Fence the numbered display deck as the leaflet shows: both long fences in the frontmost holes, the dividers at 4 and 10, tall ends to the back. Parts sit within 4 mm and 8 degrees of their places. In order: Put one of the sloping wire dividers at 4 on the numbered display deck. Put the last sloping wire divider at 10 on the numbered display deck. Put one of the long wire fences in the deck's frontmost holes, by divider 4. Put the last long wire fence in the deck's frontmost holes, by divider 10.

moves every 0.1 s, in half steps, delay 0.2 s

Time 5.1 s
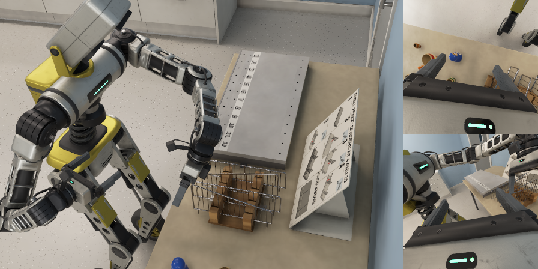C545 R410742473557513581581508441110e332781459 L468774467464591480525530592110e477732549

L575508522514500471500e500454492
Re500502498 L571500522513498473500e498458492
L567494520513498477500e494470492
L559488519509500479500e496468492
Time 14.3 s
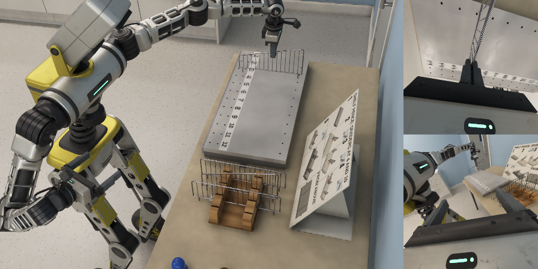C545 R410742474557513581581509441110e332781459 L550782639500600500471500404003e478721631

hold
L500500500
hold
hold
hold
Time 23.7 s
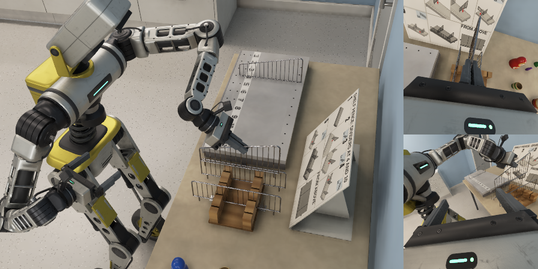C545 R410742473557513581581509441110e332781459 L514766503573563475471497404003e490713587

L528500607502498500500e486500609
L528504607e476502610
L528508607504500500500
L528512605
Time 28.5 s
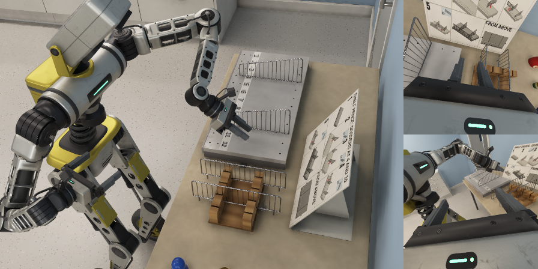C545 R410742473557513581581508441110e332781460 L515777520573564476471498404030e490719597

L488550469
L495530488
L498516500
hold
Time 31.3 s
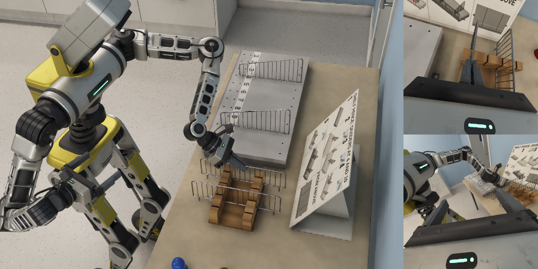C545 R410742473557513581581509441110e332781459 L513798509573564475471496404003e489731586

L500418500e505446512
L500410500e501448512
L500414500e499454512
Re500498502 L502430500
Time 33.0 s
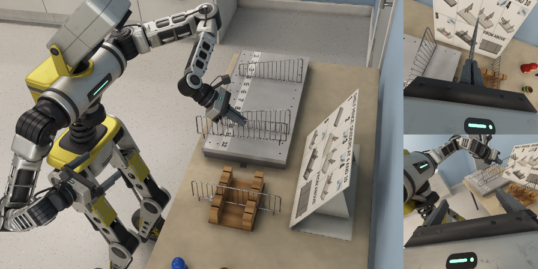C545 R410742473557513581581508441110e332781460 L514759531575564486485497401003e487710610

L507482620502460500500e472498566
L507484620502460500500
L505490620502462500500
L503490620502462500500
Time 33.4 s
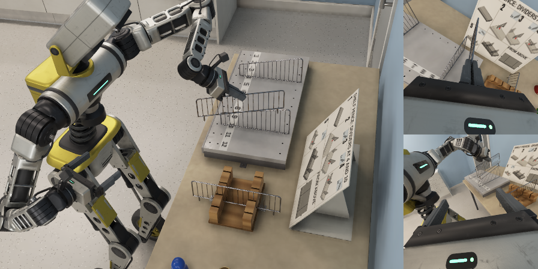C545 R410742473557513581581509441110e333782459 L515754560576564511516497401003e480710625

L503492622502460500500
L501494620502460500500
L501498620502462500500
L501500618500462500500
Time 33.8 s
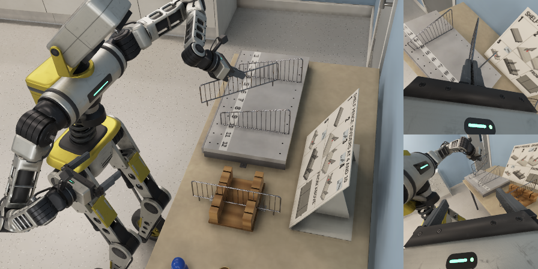C545 R410742473557513581581508441110e333782459 L516753583571564530541498409003e471715640

L501502618500462500500
L499504618502462502500
L499506618502462502500
L498510616502462500500
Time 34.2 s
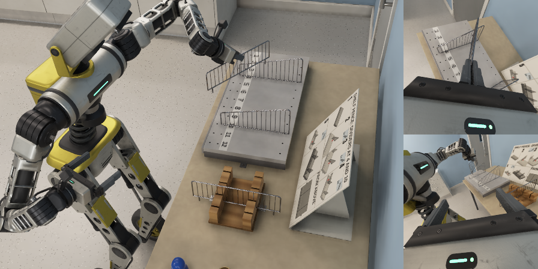C545 R410742473557513581581509441110e333782459 L516753609559564549565498424003e458721651

L496518614502464500500
L496526610500464500500
L496538606500464500500
Re500500502 L497552598502464500500e476514509
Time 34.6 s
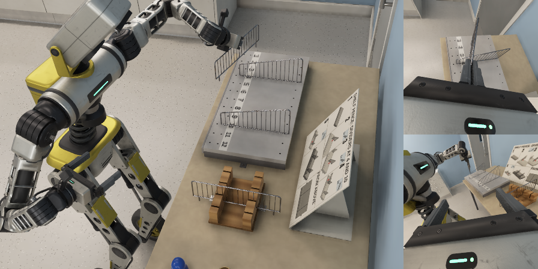C545 R410742473557513581581509441110e333782459 L515756635543564564583499445003e448725658

L497568584502470500500
L500582564500478500500
L498592542500488500500
L499588522500496500500
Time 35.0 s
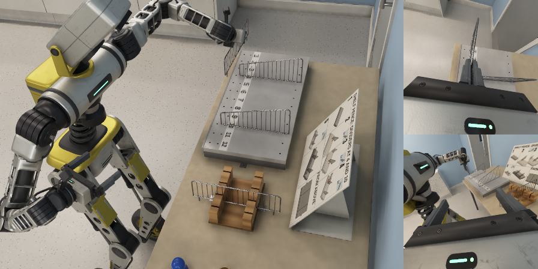C545 R410742473557513581581508441110e333782459 L515769655525564573594500467003e444726659

L500566508
L500538500
L500516498
hold
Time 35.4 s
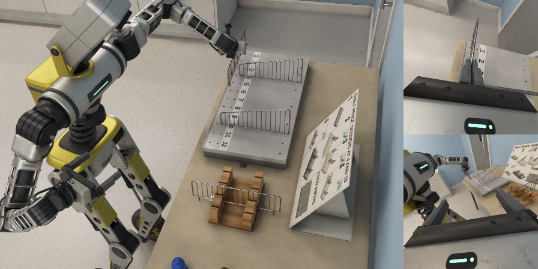C545 R410742473557513581581509441110e333782459 L515786660523564574596500471003e447725658

hold
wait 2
L500504500
L500508502498498500500
L500510502
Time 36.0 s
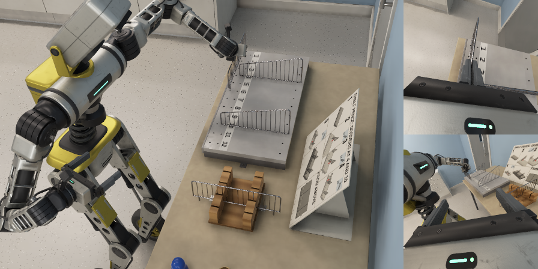C545 R410742473557513581581509441110e333782459 L515787660523564573596500470003e447725658

L500512500500500500500
L500516498
L500520500
L500522500500500504500
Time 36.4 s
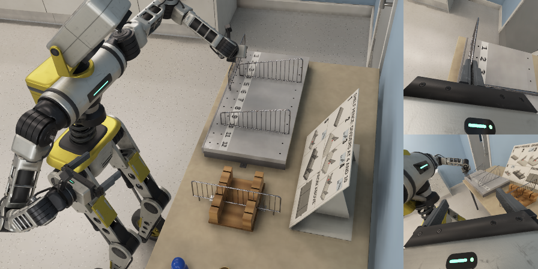C545 R410742473557513581581508441110e333782459 L515789660522564573596500471003e448725657

L500518500502500506500
L500512500
L500508498
hold
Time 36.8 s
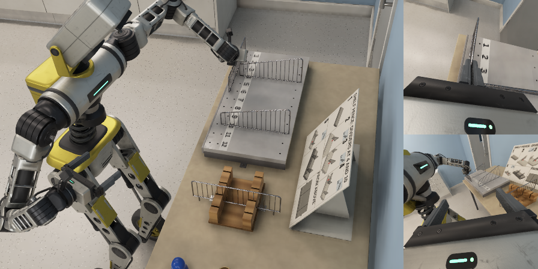C545 R410742473557513581581509441110e333781459 L515793660521564574596502471003e451725656

hold
hold
L500504500500500500527
hold
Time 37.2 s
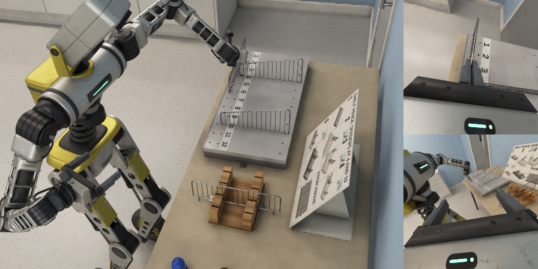C545 R410742473557513581581508441110e333781459 L515794660521564574596503471003e451725656

hold
hold
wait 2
L500480500
L500456496
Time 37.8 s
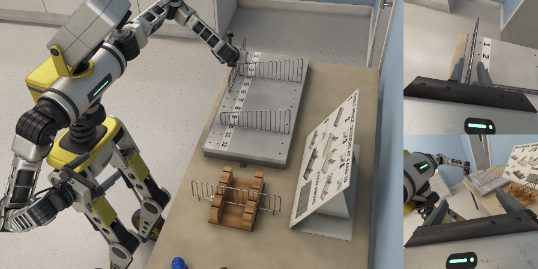C545 R410742473557513581581509441110e333782459 L515794660521564574596503471030e452725656

L497436476498502500500
L495428452500506500500
L496440426500512500500
L495458406500520500500
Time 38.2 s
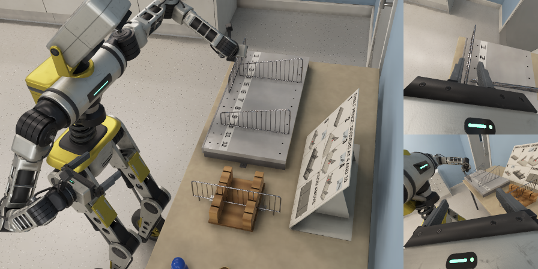C545 R410742474557513581581508441110e333782459 L514782654522565573595502469030e448725657

L494474394500526500500
L494484390500530500500
L496490388500532498500
L496494388498534498500
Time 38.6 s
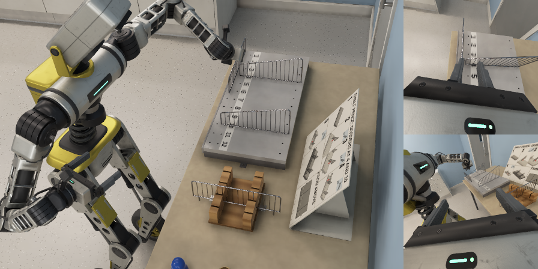C545 R410742473557513581581508441110e333782459 L513775632536565567587502452030e455723654

L496496388498534500500
L494496388498534500500
L494498388498534500500
L494498388498532500500e558490435
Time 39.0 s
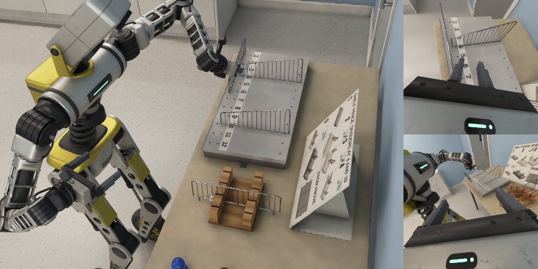C545 R410742473557513581581509441110e333781459 L512774607553565555572501431030e466722645

L494498386500532500500e560486429
L494498386498534500500e552490427
L492502386498534500500e546496429
L492500386498534500500e542494424
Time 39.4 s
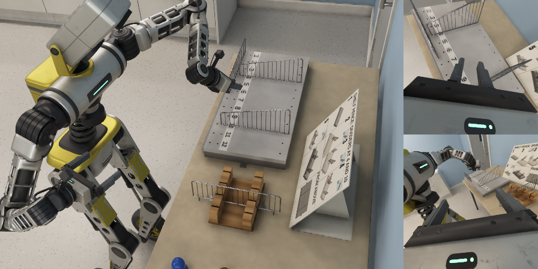C545 R410742473557513581581509441110e333781460 L510773579566565538550500413030e479720630

L492500386498534500500
L492502386498534500500
L492504386498534500500
L492502384498534500500e520494425
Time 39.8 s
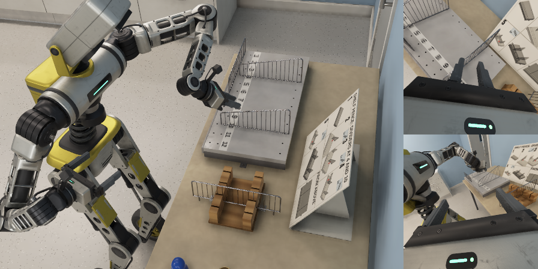C545 R410742473557513581581508441110e333781460 L508773557573565522529499404030e487719613

L490502384498534500500
L488502385498534500500
L488506385498534500500
L490508386498534500500
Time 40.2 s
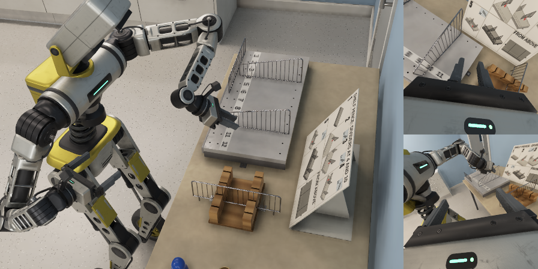C545 R410742473557513581581509441110e333781460 L506774532576565502504498400030e490719596

L490508386498534502500e496500432
L488512387498530502500e494502430
L488520391498524500500e490512426
L488530396498520500500e484520429
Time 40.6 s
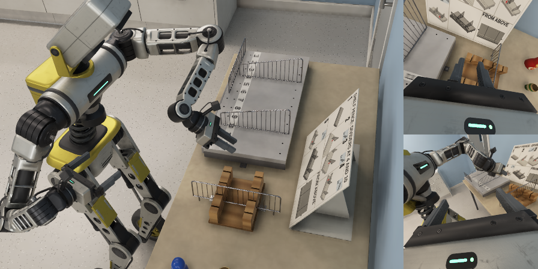C545 R410742473557513581581508441110e333782459 L503776507573566484480498402030e489720580

L491548414498512500500e482532433
L494554436498506500500
L496548468
L500534492
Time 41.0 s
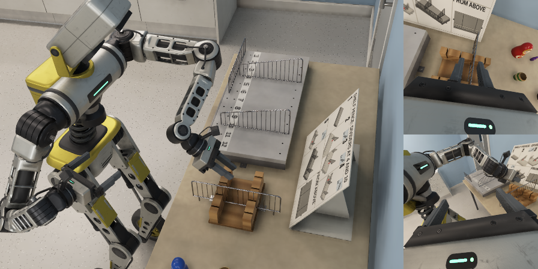C545 R410742473557513581581509441110e333782459 L501785488571566476471497404030e486726565

L502518500
hold
hold
hold
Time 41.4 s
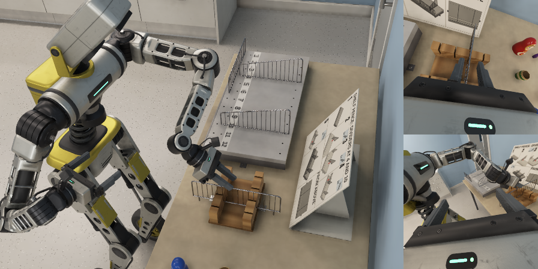C545 R410742473557513581581508441110e333782459 L501790486571566476471496405030e485729564

hold
L504512500
L506524500
L508534498
L508534498
L506526500
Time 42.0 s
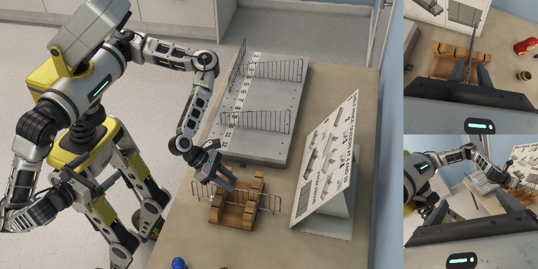C545 R410742473557513581581509441110e333782459 L502794486571566476471496404030e484732563

L502518500
L502510498
hold
hold
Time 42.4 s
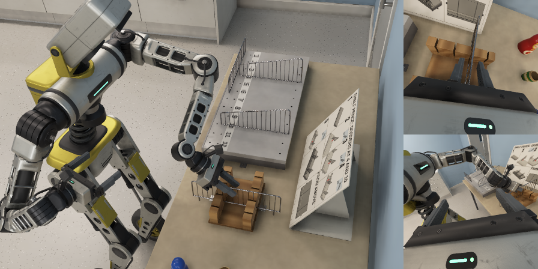C545 R410742473557513581581509441110e333782459 L503799486571566476471496404030e484735563

L498500502500500500470
hold
L500500500
hold
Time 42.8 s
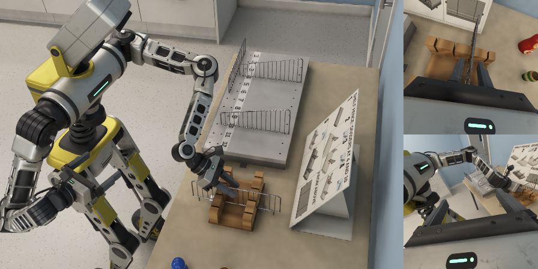C545 R410742473557513581581509441110e333782459 L503799486571566476471496404007e484735563

hold
hold
L500484500
L500466500
L502444500e506462504
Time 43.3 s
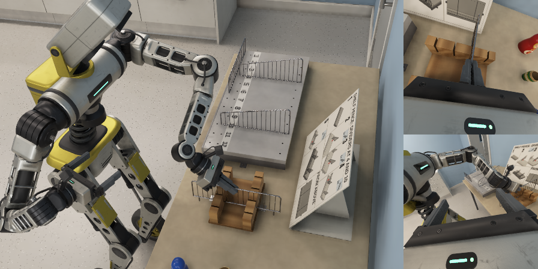C545 R410742473557513581581509441110e333782459 L503796486571566476471497404003e484734563

L500432500
L500438500
L500458500
L502478500
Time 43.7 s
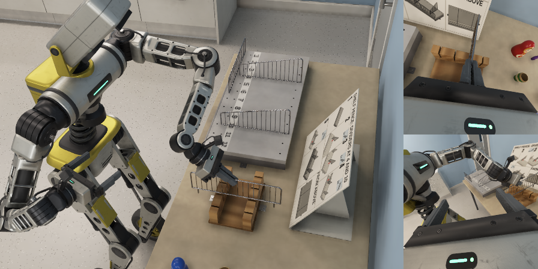C545 R410742473557513581581508441110e333781459 L503784486571566476471496405003e486726565

hold
hold
hold
L497494520
L494488544500506500500
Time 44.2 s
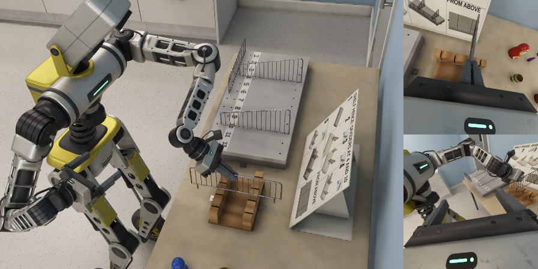C545 R410742473557513581581509441110e333781459 L503782486571566476471496404003e486725565

L496480566500518498500
L494478578502528498500
L490478581502534500500e513470619
Re498498500 L490480575502536500500e501470620
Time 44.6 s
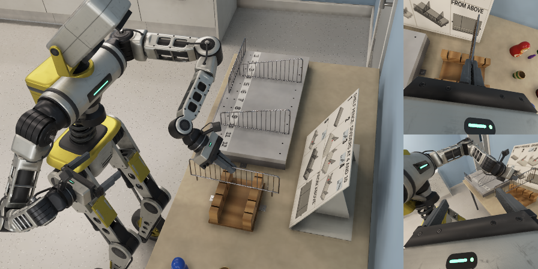C545 R410742473557513581581509441110e333781459 L502779497569565469462497408003e490721581

L490482569502538500500e491476625
L490484569502538500500e477486623
L490480571500538500500e463484628
L490482571500538500500
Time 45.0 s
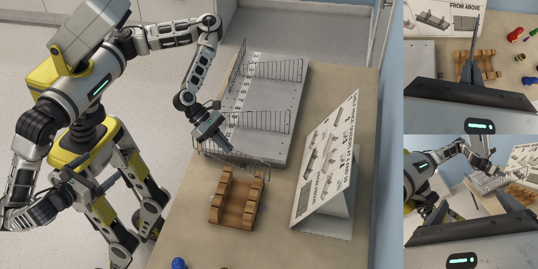C545 R410742473557513581581509441110e332781460 L500775513558566452438498422003e488716608

L490482571502538500500
L490486571502538500500
L490484567500536500500e425514596
L491484563500532500500e426522580
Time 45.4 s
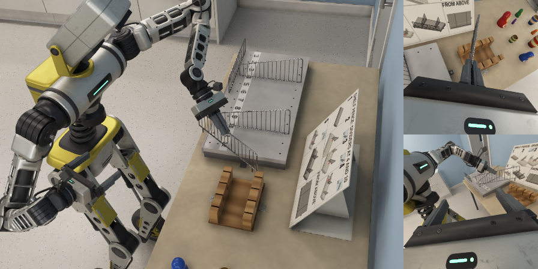C545 R410742473557513581581508441110e332781459 L498771529542566438418499443003e475715635

L493486560500532498500
L495488558500532498500
L493488558502532498500
L492488565502534498500
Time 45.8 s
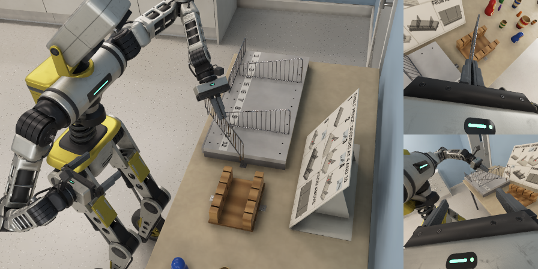C545 R410742473557513581581509441110e332781459 L496768543526566429406499465003e459720651

L490486573502538500500
L490488577500540500500
L490492575500542498500
L490502577500542498500
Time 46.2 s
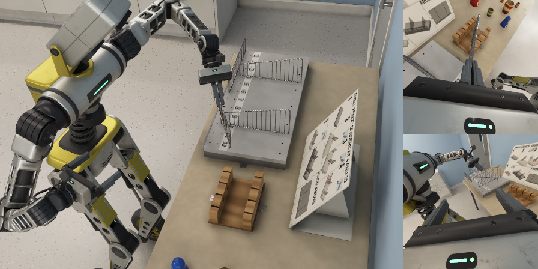C545 R410742473557513581581508441110e332781459 L494765558507566425401499490003e447727658

L490516577502540500500
L490544575502534500500
L492570569502528500500
L495584548502518500500
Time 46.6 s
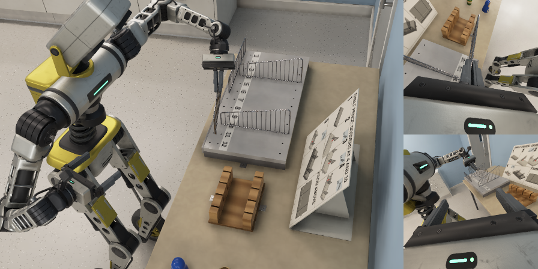C545 R410742473557513581581508441110e332781459 L492766574486565426402501519003e443729659

L497584524e514482497
L498562508e518480495
L500536502
L500516502
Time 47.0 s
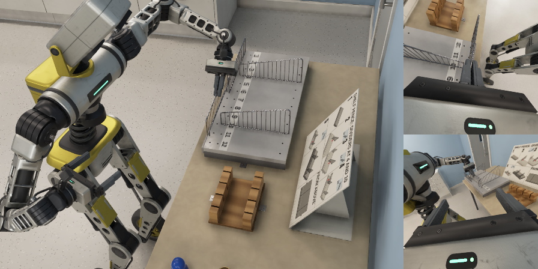C545 R410742473557513581581509441110e332781459 L491784583478566428404500529003e445727659

hold
L500500500
hold
hold
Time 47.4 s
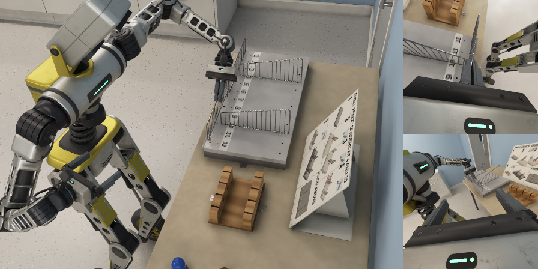C545 R410742473557513581581509441110e332781459 L491787583478566428404501529003e445726659

hold
L500502498498500500500
L498506498
L498510500
L500510500
L500516500
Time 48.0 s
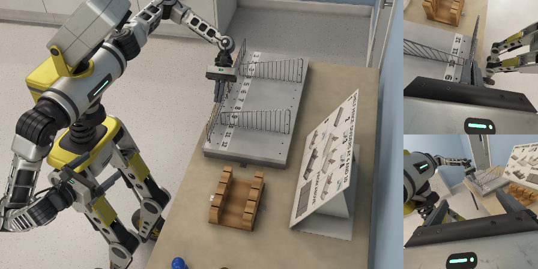C545 R410742473557513581581508441110e332781459 L491788583478565427404501529003e446726658

L500520500500500498500
L500520500498500496500
L500518500498500494500
L500512500e506494500
